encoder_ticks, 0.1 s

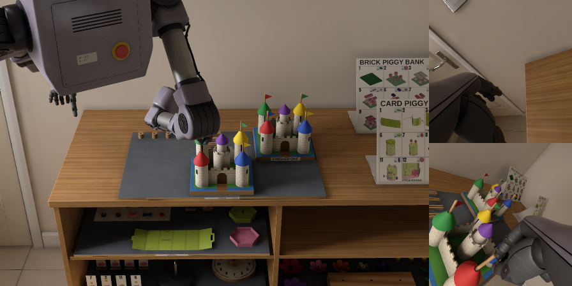R joints -50 -3 121 -46 -77 100, 99 -379 214, -4 -9 -99, -1 -100 9, 0, tips 15 41 124, 21 53 125, 5 53 125, -12 42 56, -28 40 51. L joints 53 -23 8 136 33 -135, 615 -96 184, 0 0 -100, -100 0 0, 96, tips 15 12 123, 26 -105 124, 5 -106 125, -16 -106 122, -40 -102 103. Torso joints 709. Base. Camera -1415 455 1251, 74 -43 -52, -51 -86 -1
1483,2012,3425,1527,1169,3190,0,15,41,124,21,53,125,5,53,125,-12,42,56,-28,40,51,2652,1782,2139,3599,2428,516,96,15,12,123,26,-105,124,5,-106,125,-16,-106,122,-40,-102,103,709,0,0,2048

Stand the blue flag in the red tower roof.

1485,2013,3411,1526,1177,3199,0,17,56,118,20,43,121,5,47,122,-11,41,57,-27,39,52,2652,1782,2139,3599,2428,516,96,15,12,123,26,-105,124,5,-106,125,-16,-106,122,-40,-102,103,709,0,0,2048
